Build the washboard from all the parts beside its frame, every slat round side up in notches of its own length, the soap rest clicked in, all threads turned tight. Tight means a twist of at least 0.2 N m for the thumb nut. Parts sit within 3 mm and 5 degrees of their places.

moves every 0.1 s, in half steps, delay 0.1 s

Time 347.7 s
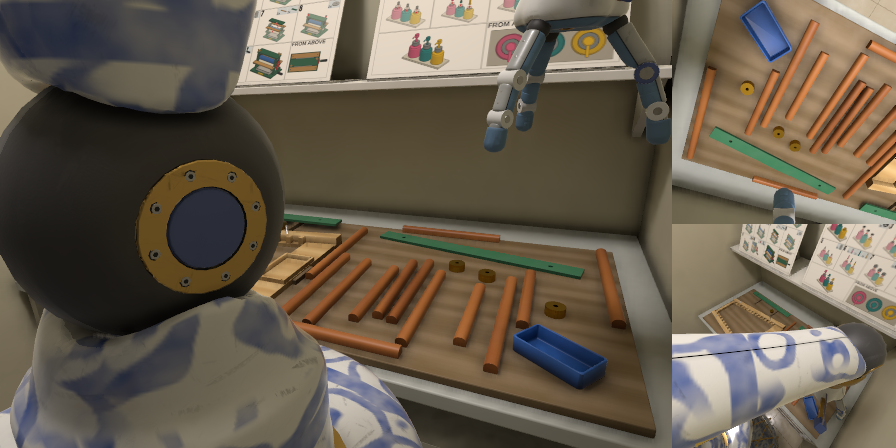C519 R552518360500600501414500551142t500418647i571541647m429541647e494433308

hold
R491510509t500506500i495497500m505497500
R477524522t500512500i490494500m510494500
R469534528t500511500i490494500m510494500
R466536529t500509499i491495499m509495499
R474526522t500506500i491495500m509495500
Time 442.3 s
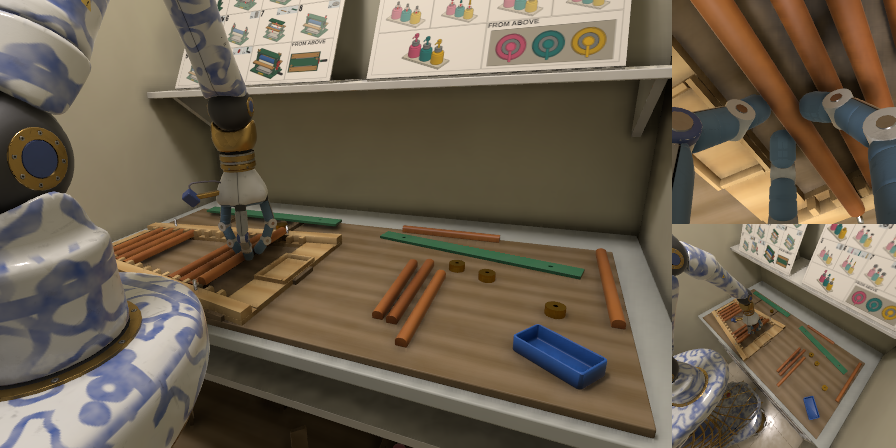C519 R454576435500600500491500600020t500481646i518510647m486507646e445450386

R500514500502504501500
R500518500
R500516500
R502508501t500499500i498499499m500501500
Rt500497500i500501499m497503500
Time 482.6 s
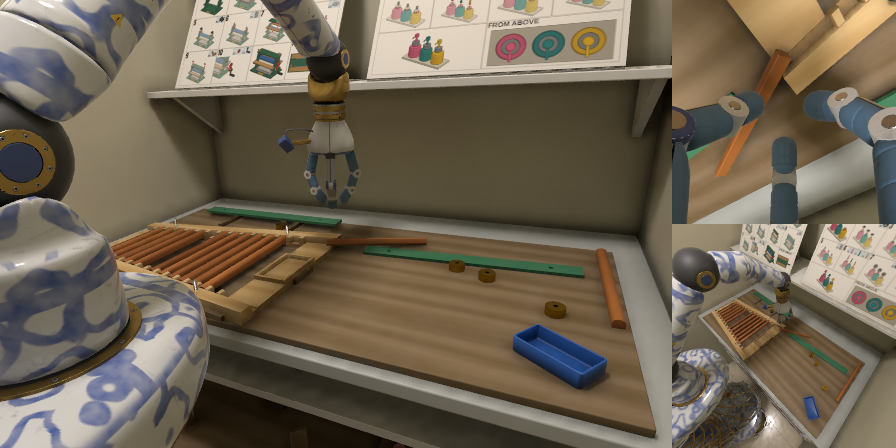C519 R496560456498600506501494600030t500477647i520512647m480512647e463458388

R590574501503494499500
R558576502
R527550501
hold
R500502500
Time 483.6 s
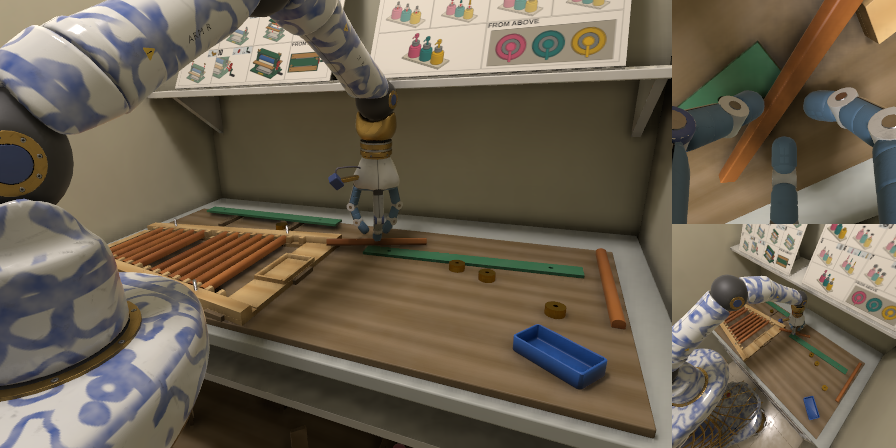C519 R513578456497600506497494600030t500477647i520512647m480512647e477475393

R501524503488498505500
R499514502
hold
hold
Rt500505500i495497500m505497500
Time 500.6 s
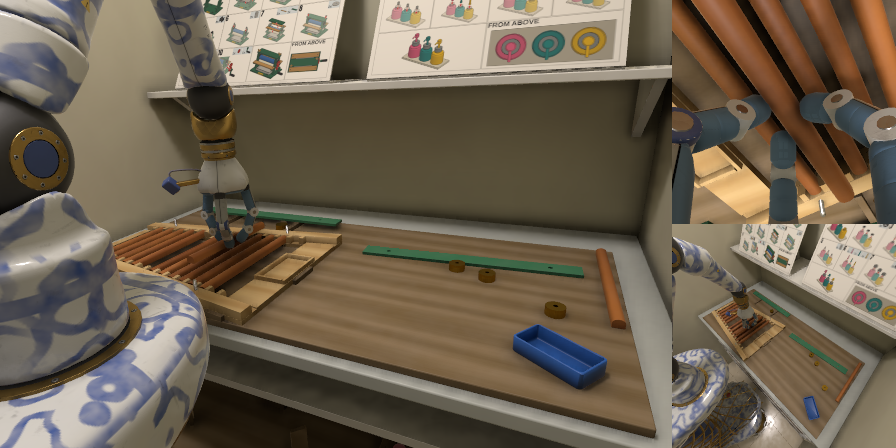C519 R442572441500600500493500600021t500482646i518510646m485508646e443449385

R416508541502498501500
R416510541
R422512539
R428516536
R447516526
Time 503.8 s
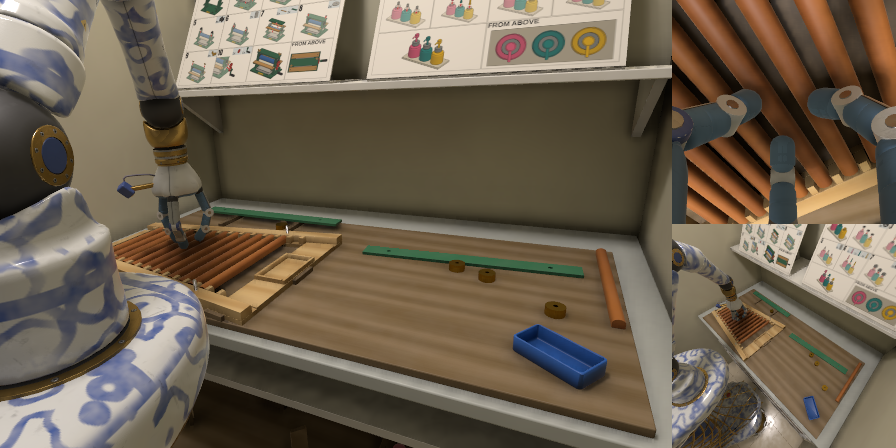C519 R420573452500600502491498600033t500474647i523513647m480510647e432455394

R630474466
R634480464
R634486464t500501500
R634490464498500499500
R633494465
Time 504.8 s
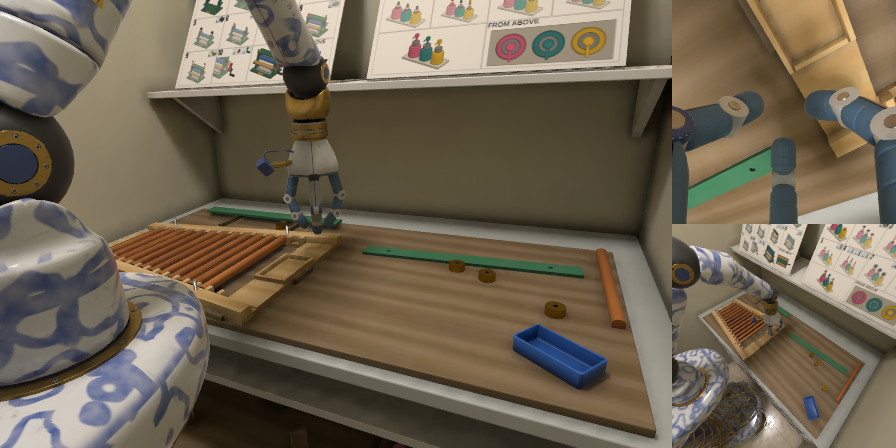C519 R489565435500600501491499600031t500477646i521512646m479511646e463450378

R633502465
R633502465
R633504465
R634506464
R634510464
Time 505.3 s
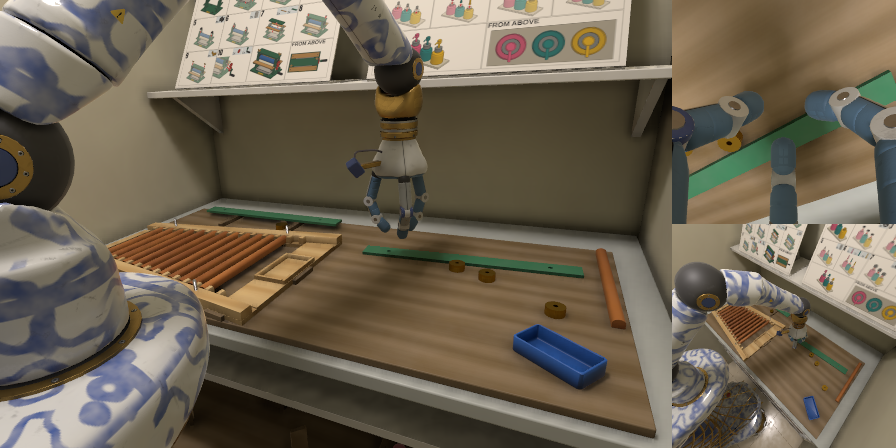C519 R528566425500600501491499600031t500477646i521512646m479511646e483462374

R630512466498498499500
R617516470
R593518476501500498500
R553512486
R518504496
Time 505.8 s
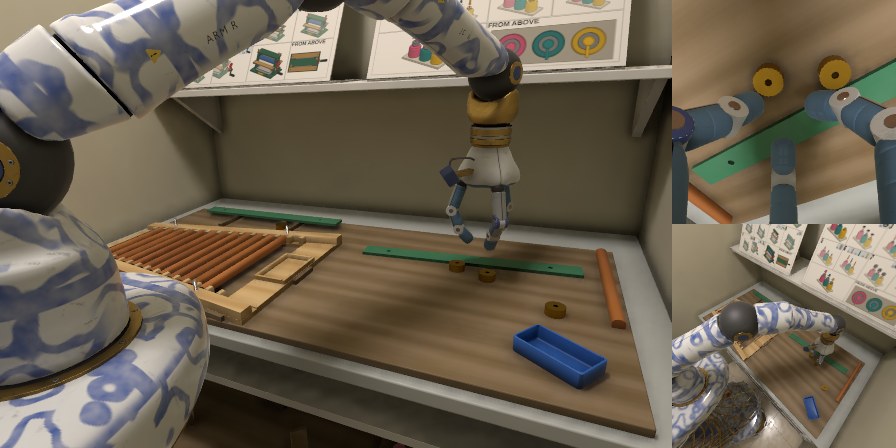C519 R558569417499600501490499600031t500477646i521512646m479511646e497480372

R501500503
hold
hold
hold
B500497500
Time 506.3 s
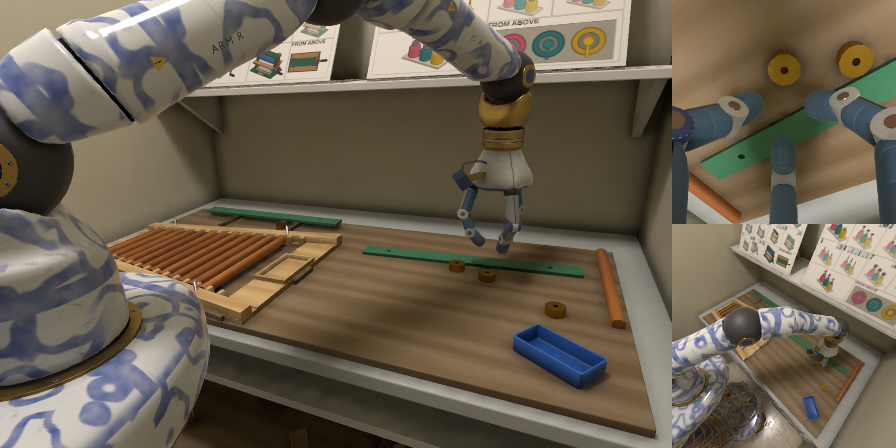C519 R559569417500600501490499600031t500477646i521512646m479511646e497480372

B500489500
B500478500
B501467501
B501459501
B501453501
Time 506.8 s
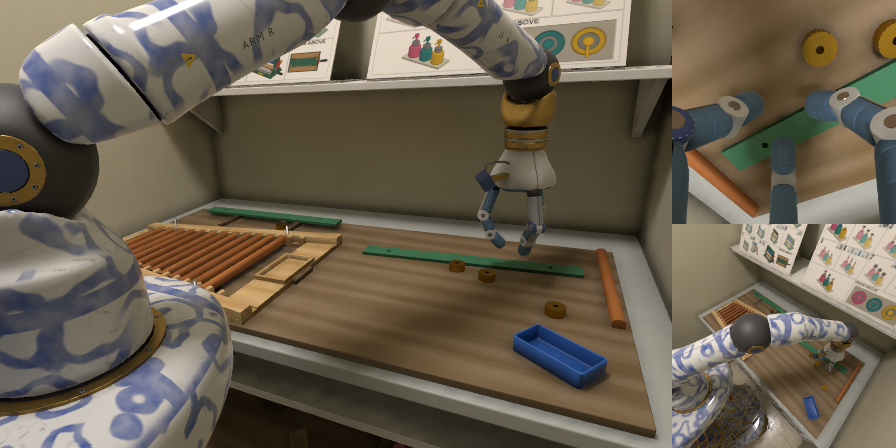C519 R571569413500600501490499600031t500477646i521512646m479511646e509479367

B500451500
B501452501
B501457501
B501465501
B500475500
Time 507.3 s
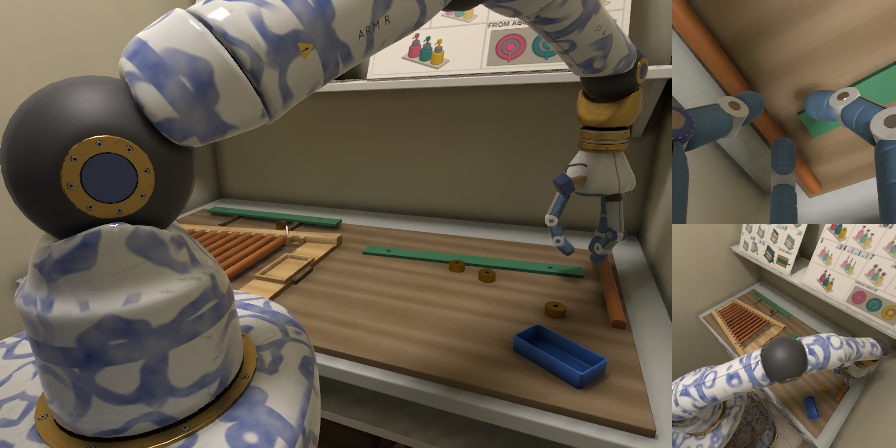C519 R592570403500600501490499599031t500477646i521512646m479511646e530480358

B500486500
hold
hold
hold
hold
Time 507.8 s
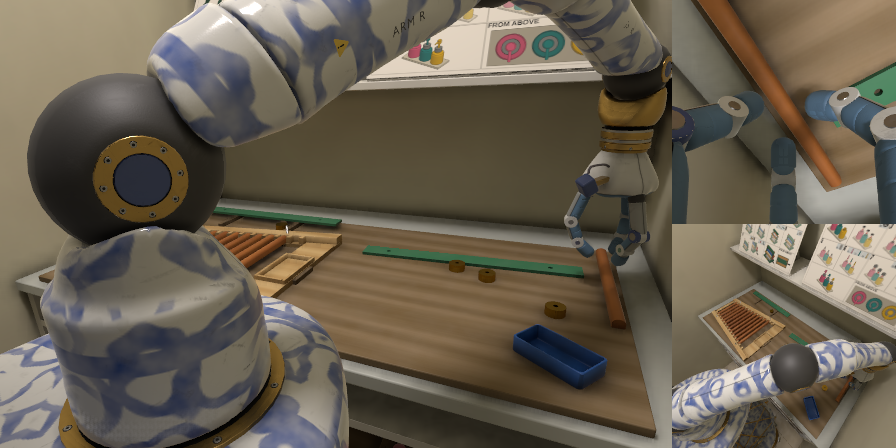C519 R595569402500600501490499599031t500477646i521512646m479511646e533480356

R515512506
R526526514
R526538514
R516540509
R508526502
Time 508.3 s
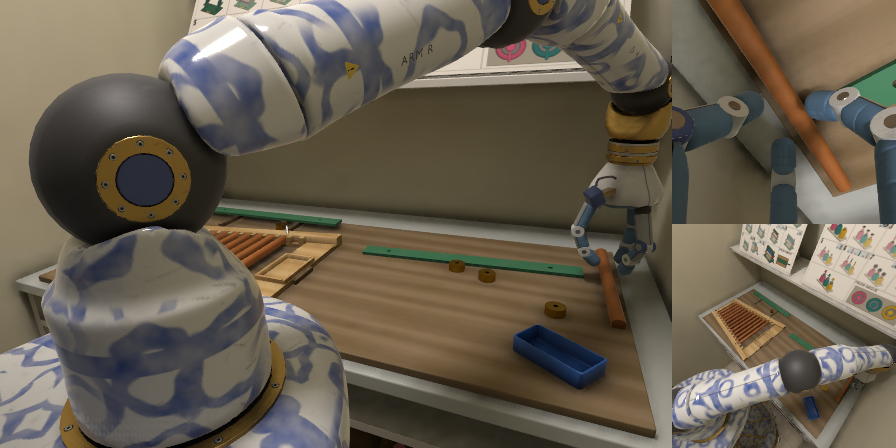C519 R600576404500600501490499599031t500477646i521512646m479511646e536490359

hold
R500500500
hold
R500502500
R500512500
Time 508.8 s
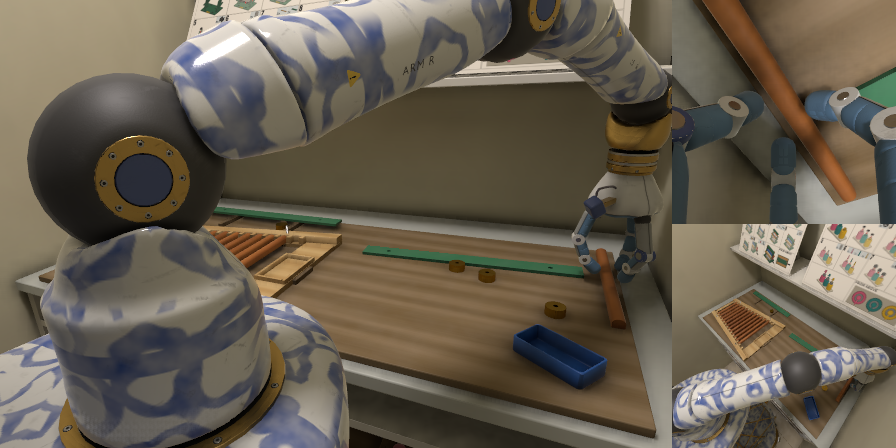C519 R600578404500600501490499599031t500477646i521512646m479511646e537491359

R499520502
R487516507
R479508509
R488504505
R503506499
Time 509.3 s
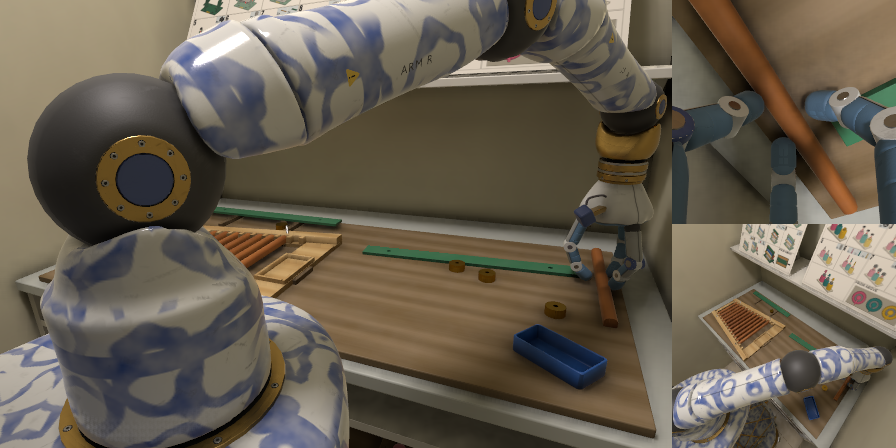C519 R598581406500600501490499599031t500477646i521512646m479511646e536491360

R506508497
R504510497
hold
R500504500
Rt500502500i498499500m502499500
Rt500504500i496498500m504498500
hold
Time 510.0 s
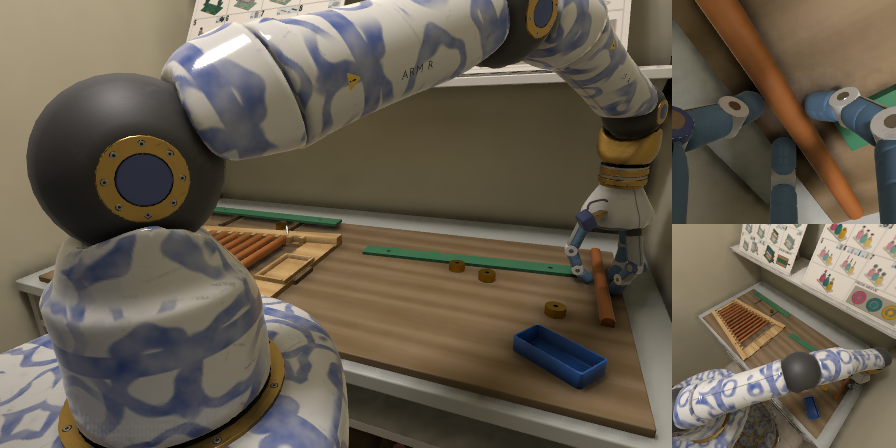C519 R599583405500600501490499599030t500477646i521512646m480511646e537492360

Rt500505500i496498500m504498500
Rt500504500i496498500m504498500
Rt500501500i499499500m501500500
Rt500501499i497498499m502499499
Rt500502499i496497499m504499499
R500504500498500499500
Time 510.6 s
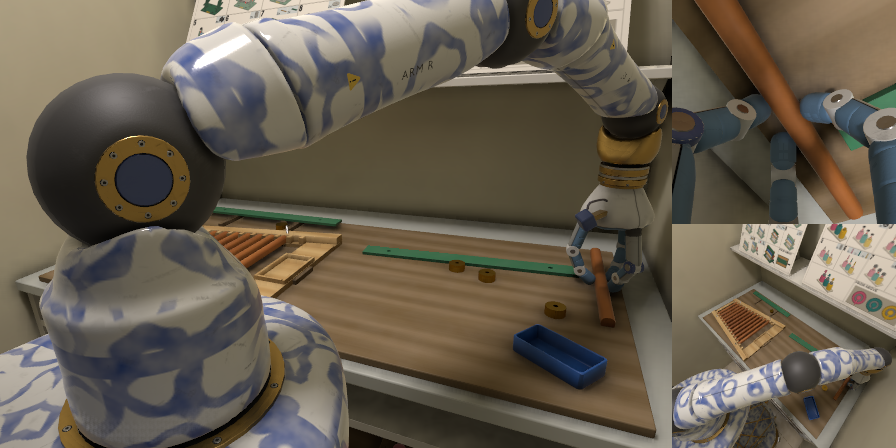C519 R598583405500600501490499599021t500482646i518510646m484509646e537492360

Ri496498499m503499499
R501504498
R501500498
R500478500
R493456501
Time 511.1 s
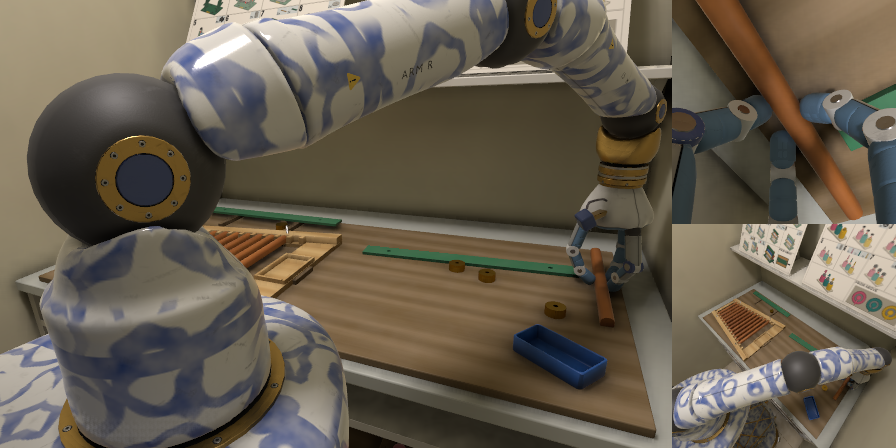C519 R598581405500600500490500600020t500483646i518510647m485508646e536491360

R461450508
R431458514
R410470519i496497498m502501499
R405478519
R404484521
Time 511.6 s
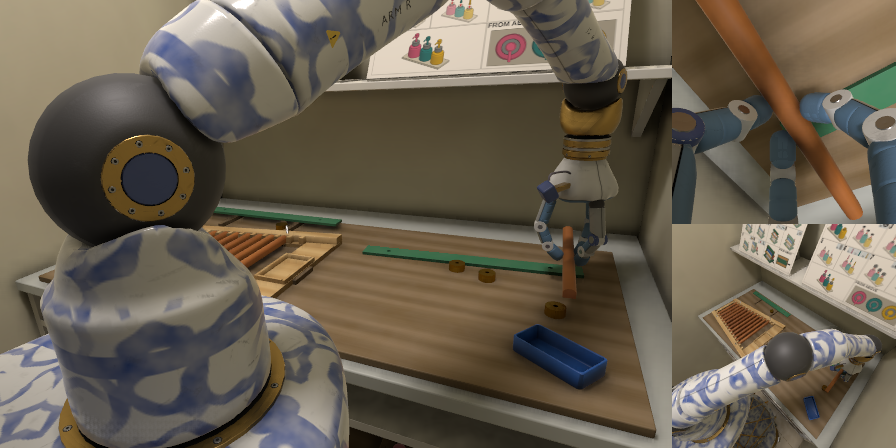C519 R581572409501600501490500599020t500483646i518510647m485508646e526472360

R407488520
R405492519
R404492521
R404492521501502503500
R404494521
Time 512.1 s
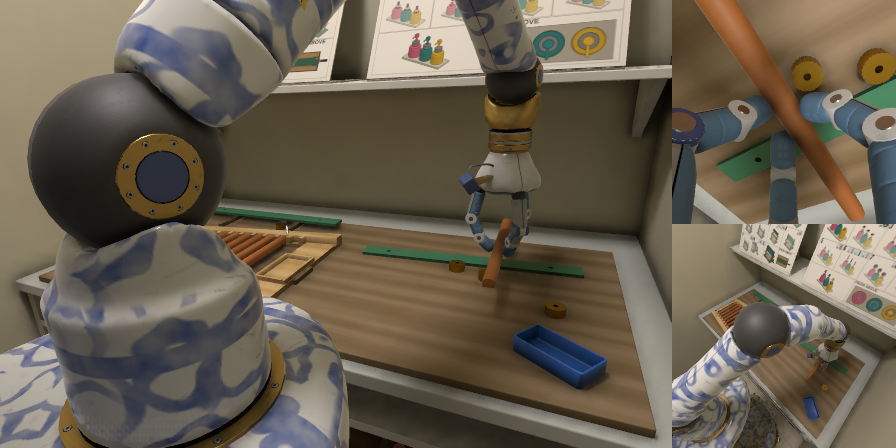C519 R558570413501600501490499600020t500483646i518510647m485508646e516462361

R405496519
R404496521
R406498522
R407498520
R405498519
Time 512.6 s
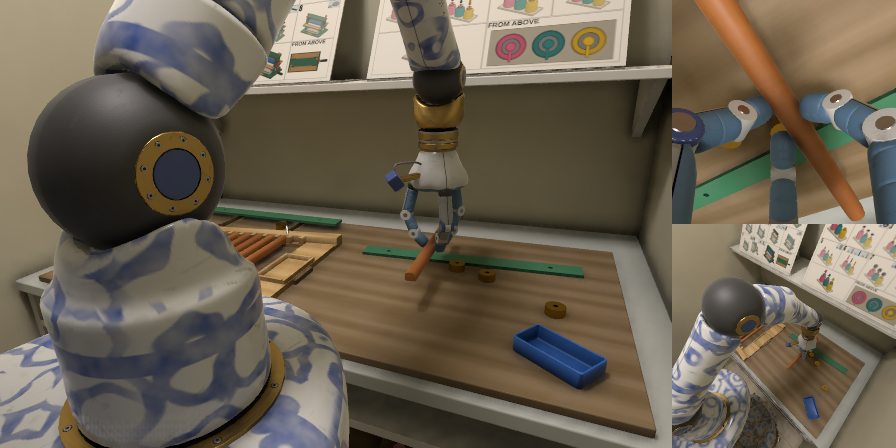C519 R533569418500600501491499600020t500483646i518510647m485508646e504454364

R404500521
R404500521
R405502519
R405502519500502500500
R405502519
